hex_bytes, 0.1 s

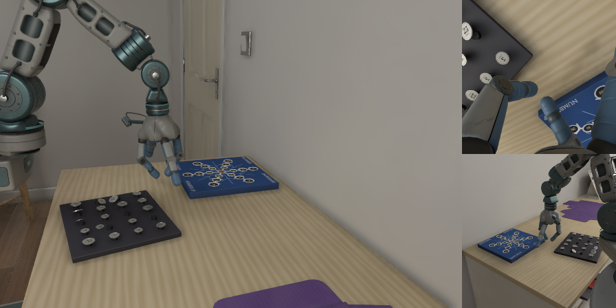R -178 334 902, 3 100 1, 88 -4 47, 13, tips 0 -16 157, 124 0 138, 0 16 158, -124 0 138. Base. Camera 403, 1 29 96, 100 -3 0

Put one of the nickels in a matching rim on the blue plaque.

7C47227F681A7F5800EB4800800800800800800800800800800800800800800800
